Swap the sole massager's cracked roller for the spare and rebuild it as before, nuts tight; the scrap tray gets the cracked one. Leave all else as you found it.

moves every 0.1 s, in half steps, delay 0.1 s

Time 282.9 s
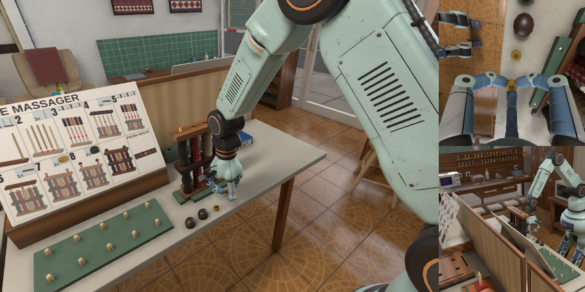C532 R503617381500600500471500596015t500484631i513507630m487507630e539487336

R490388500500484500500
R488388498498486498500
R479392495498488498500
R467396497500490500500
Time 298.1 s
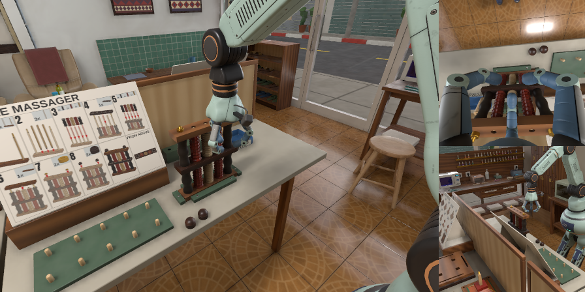C532 R501581376500600501401500487037t500473632i523513632m477514632e550475320

R437584459498444500500
R439592471498442500500
R446600478498442500500
R461604486500442500500
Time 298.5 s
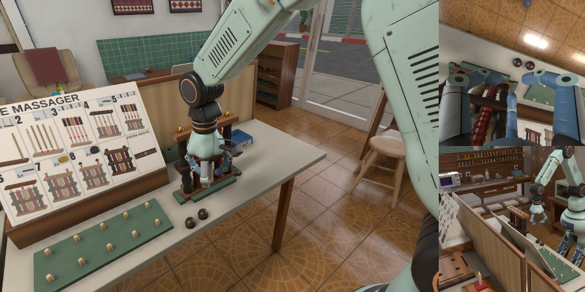C532 R490598370501600500413501451037t500473632i523513632m477514632e541480324

R476602491500448502500
R491582497498464502500
R498556500500482502500
R500530502
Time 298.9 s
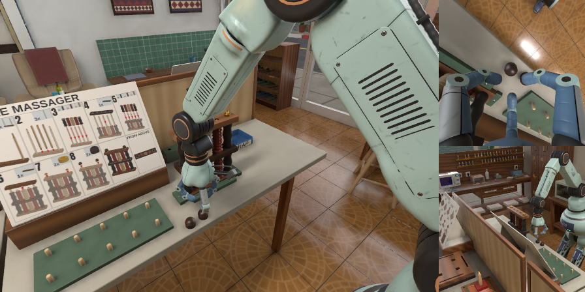C532 R485619368500600500434500425037t500473632i523513632m477514632e529491333

hold
R502500500500500500500
R500500500
hold
R500500500
hold
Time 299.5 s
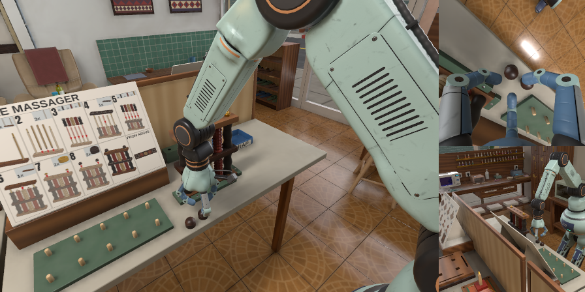C532 R485620368500600500435500424037t500473632i523513632m477514632e528492333

hold
R500520500
R500538500
R500540500
R500534500
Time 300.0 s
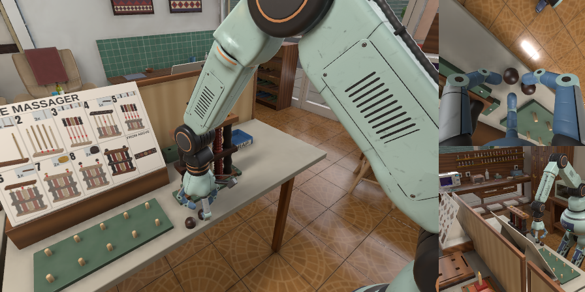C532 R485626368500600500435500424037t500473632i523513632m477514632e526495335

R500526500
R500522500
R500512500
R500504500
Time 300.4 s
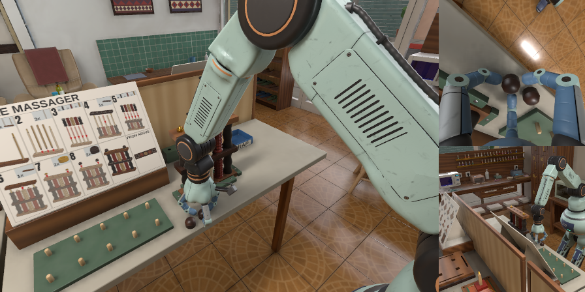C532 R485631368500600500435500424037t500473632i523513632m477514632e524498337

hold
Rt500505500i496498500m504497500
hold
R500502500i496498500m504497500
Rt500503500i496497500m504498500
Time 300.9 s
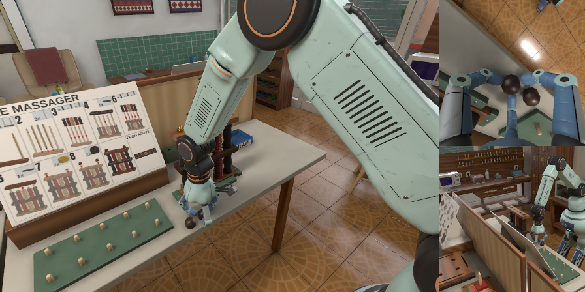C532 R485631368500600500435500424031t500477632i521512632m479512633e524498337

R500500500t500498500i500499500m501500500
Rt500501498i496498497m504498497
Rt500504497i492496495m508495495
Rt500507496i490495493m510494493
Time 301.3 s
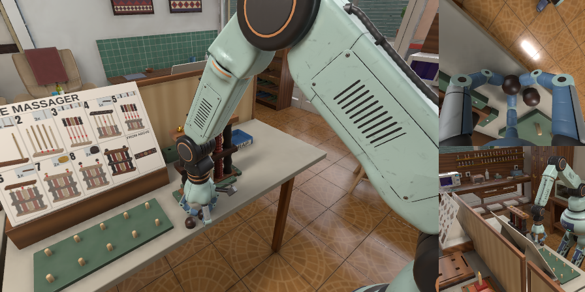C532 R485631368500600500435500424028t500477632i519511632m481511633e524498337

Rt500506497
Ri492496495
Ri492496496m509495495
hold
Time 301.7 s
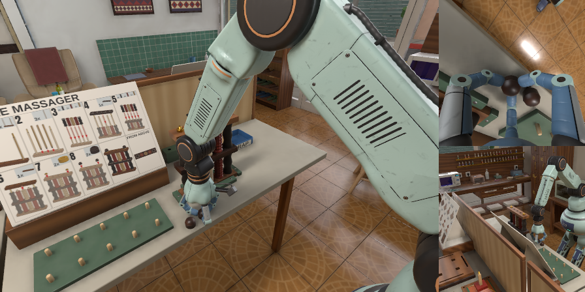C532 R485631368500600500435500424026t500478631i518510631m482510632e524498337

hold
R500480500
R500458500500498500500
R500440502500492500500
